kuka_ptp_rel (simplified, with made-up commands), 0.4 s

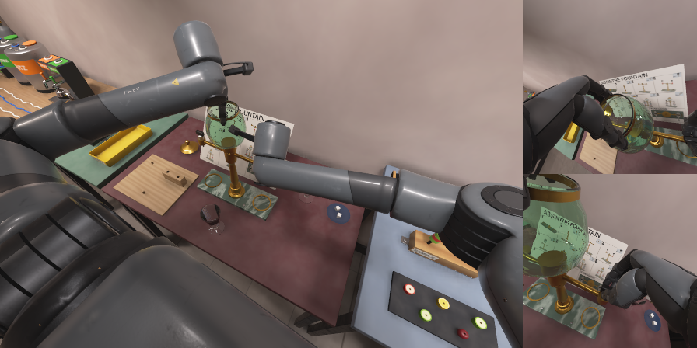R joints 83 6 -88 85 39 -65 111, 505 283 305, -3 31 -95, 100 9 -1, 6, tips 17 34 123, 24 56 125, 6 57 125, -14 43 56. L joints 0 83 5 131 51 -91 79, 496 410 436, 2 0 -100, -76 -66 -1, 84, tips 17 5 124, 28 -97 126, 6 -94 126, -14 -43 56. Torso joints 753. Camera 115 41 782, 53 33 -78, 53 -85 0

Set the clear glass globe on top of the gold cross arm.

R: PTP_REL {A1 0.01, A2 0.02, A3 0.01, A4 0.05, A5 -0.01, A6 -0.03, A7 0.02}
R: GRIP(0.0)
L: PTP_REL {A1 -4.26, A2 -2.44, A3 5.22, A4 0.06, A5 0.89, A6 4.43, A7 -9.20}
L: GRIP(69.3)
L: SET_thumb({thumb_x -0.5, thumb_y 8.1, thumb_z -0.1})
L: SET_index({index_x 0.0, index_y -3.7, index_z -0.9})
L: SET_middle({middle_x 0.0, middle_y -5.0, middle_z 0.0})
